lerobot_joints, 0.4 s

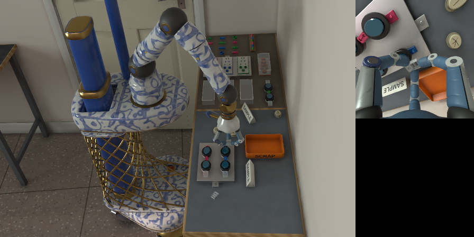R joints 37 33 7 116 -8 31 -54, 411 -207 810, -1 1 -100, 87 50 0, 19, tips 0 -20 132, 14 8 132, -15 9 133. Torso joints 500. Base. Camera 451 -1405 2035, -14 73 -67, 99 10 -11
{"j1.pos": 36.9, "j2.pos": 33.3, "j3.pos": 7.5, "j4.pos": 116.5, "j5.pos": -7.8, "j6.pos": 31.2, "j7.pos": -53.9, "grip.pos": 14, "thumb_x.pos": 0.0, "thumb_y.pos": -19.7, "thumb_z.pos": 132.4, "index_x.pos": 13.8, "index_y.pos": 7.9, "index_z.pos": 132.3, "middle_x.pos": -15.1, "middle_y.pos": 8.7, "middle_z.pos": 132.8, "t1.pos": 499.7, "forward.pos": 0.0, "left.pos": 0.0, "turn_left.pos": 0.0}

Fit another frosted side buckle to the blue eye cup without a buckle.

{"j1.pos": 35.8, "j2.pos": 33.4, "j3.pos": 7.1, "j4.pos": 119.8, "j5.pos": -8.3, "j6.pos": 27.2, "j7.pos": -53.0, "grip.pos": 3, "thumb_x.pos": 0.0, "thumb_y.pos": -15.4, "thumb_z.pos": 130.5, "index_x.pos": 13.8, "index_y.pos": 6.9, "index_z.pos": 132.3, "middle_x.pos": -11.0, "middle_y.pos": 3.0, "middle_z.pos": 129.7, "t1.pos": 499.7, "forward.pos": 0.0, "left.pos": 0.1, "turn_left.pos": 0.0}
